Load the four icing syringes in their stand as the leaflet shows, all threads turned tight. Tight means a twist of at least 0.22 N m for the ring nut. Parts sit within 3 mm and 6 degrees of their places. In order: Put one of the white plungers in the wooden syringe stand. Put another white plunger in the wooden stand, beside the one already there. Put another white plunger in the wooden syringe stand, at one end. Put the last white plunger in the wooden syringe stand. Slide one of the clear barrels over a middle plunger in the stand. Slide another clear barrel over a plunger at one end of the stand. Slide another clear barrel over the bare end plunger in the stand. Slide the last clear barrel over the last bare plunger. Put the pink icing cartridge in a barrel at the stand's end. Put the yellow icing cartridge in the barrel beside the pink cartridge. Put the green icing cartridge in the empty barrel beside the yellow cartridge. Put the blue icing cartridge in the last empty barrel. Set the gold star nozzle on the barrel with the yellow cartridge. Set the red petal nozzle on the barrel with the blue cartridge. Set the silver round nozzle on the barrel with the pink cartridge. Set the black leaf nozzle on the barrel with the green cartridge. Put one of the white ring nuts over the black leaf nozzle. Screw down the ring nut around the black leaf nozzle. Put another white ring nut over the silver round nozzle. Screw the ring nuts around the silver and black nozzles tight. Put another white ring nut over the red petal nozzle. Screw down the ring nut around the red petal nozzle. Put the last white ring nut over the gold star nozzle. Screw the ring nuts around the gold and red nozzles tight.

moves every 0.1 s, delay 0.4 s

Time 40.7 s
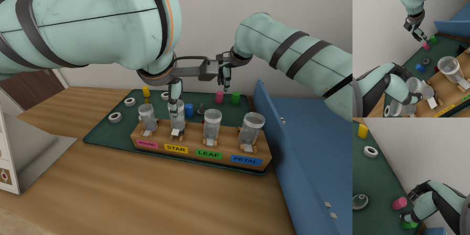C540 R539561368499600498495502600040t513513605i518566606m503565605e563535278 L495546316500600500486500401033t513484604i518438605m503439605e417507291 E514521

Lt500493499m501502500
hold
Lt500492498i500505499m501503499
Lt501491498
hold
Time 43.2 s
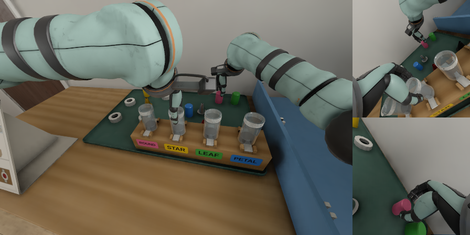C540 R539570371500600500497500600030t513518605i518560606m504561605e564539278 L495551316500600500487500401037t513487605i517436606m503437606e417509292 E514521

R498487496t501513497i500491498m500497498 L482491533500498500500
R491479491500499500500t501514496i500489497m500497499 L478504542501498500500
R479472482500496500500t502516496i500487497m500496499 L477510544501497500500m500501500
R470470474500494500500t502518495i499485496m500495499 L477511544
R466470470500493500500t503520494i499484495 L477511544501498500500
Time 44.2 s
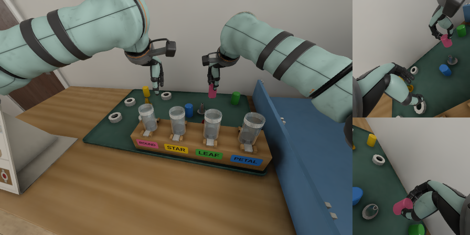C540 R525555360500600501488499599023t512521604i518557605m503557605e567531276 L479547348500600499493499400039t513487605i517435606m503435605e410519294 E514521

R461476468500492500500t502512497i499490497m501498499 L478512543502497500500
R461476468500492500500t502510498i499491498m501499500 L478512543502497500500
R462477469499493500500t502509498i499492498 L479511544502497500500
R462478469499493500500t502510498i499491498 L481512541
R462478469500492501500m500498499 L484515533501498500500
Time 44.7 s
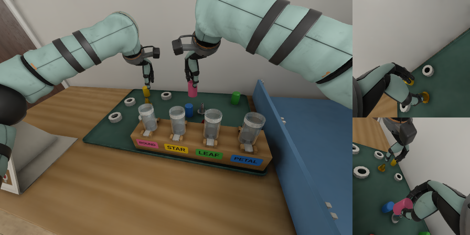C540 R504542344500600500474500597024t512521604i519557605m503557605e562523275 L466554373500600499498499400039t513487605i517435606m503435605e414527299 E514521

R465484470500492501500t502512497i499490497 L489514522
R470496473500494500500 L495511510502499501500
R478505480500496500500 L499507502
R489508489t502514496i499490497m500498499
R497506496t502515496i499489497m500497499
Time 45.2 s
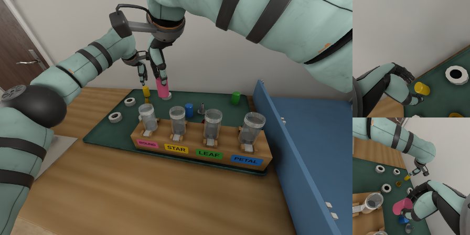C540 R482531328500600500461500592025t513521604i518557606m504557605e551515272 L456562395501600498502498400039t513487605i517435606m503435605e429533304 E514521

Rt502516496i499488497
Ri499487496
hold
Ri500487496
Rt501515496i500488497
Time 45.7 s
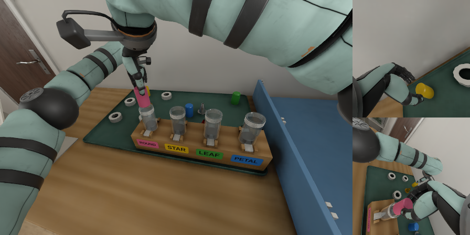C540 R474534321501600500456500590024t513521604i518557605m504557604e549516273 L455565397500600500503500400039t513487605i517435606m503435605e430534305 E514521

R501499499
R502499500t501514496 L502498496
R502498500i499489497
Rt502513497
Rm500498499
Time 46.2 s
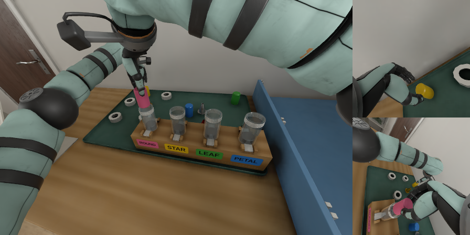C540 R474534321500600500456500590024t513521604i518557605m504557604e549516273 L455565397500600500503500400039t513487605i517435606m503435605e430534305 E514521

hold
Ri500490497
R500500498 L501503496
R500501497i500489497 L500508495t500498500i500503500m500502500
R500504497 L500509496t500495500i500506500m500505500
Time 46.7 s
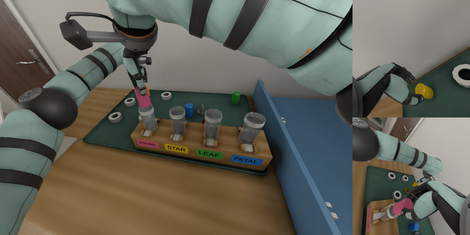C540 R474534322500600500456500590024t513521604i518557605m504557604e549516273 L455565397500600500503500400039t513487605i517435606m503435605e429534305 E514521

R501506498 L500508497
R501512499 L501504498t500495500i500506500m500505500
R501517498t501512498i499491498 Lt500495500m500505500
R501518498t501504499i499497499m500499500 L500499497t500498500i500501500m500501501
R501515499t500499500i500501500m500501500 L500497497t501489497i500508497m500502499
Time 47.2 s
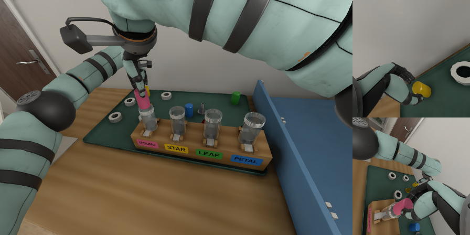C540 R474536321501600500456500590024t513521604i519557605m503557604e549517273 L455569396500600500503500400034t513484605i517439606m503438605e427536305 E514521

R501509499t500499500i500501500 L501491496t502477493i500516495m500505498
R501501498t500498500i500502500m500502500 L503483493t502475491i500518494m500507497e505491500
R501491498t500498500i500502500m500503500 L508475482500502500500t502478493
R503484499m500502500 L515470469500503500500t503478493i499518494m501506498
R514486506500502500500t500495500i500505500m500505500 L518470461500503500500t503480494i498517495
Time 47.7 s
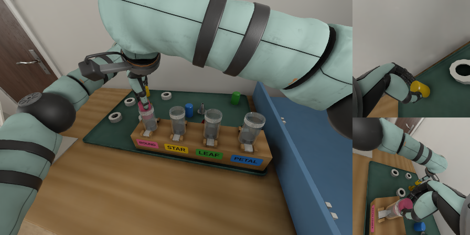C540 R474545321501600500456500590027t513519604i518559605m503558604e552522275 L455569396500600500503500400025t513480604i518442605m503442605e427536304 E514521

R528492514500505500500 L520472458500504500500t503483495i498514496m501504499
R539502520500507500500m500504501 L523475457499504500500t503486496i498512497m500503499
R544508522500508500500 L523478457499504500500t503488498i499510498m500502500
R544510523500508500500i499501500 L523479456499505500500t503491498i499509498m500501500
R544510523500508500500 L522479454499505500500t502492498i500508498e495484492
